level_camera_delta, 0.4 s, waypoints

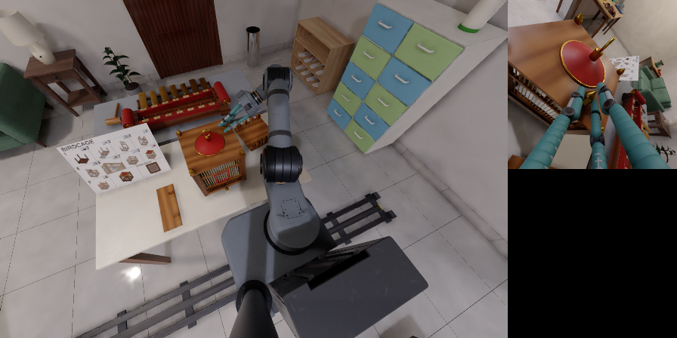R -151 664 622, -78 50 -39, -45 -87 -22, 29. Base. Camera 963, 0 87 49, 100 0 0

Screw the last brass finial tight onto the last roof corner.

R506505503500500500497
